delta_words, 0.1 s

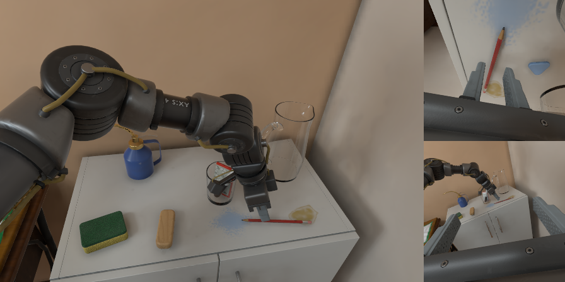R 110 240 -247, 12 7 99, 99 5 -12, 110. L 145 528 416, 34 94 0, 1 0 100, 28. Camera 572, 2 61 79, 100 -4 0

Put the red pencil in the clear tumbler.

R right 0 L right 2 down 14 near 1
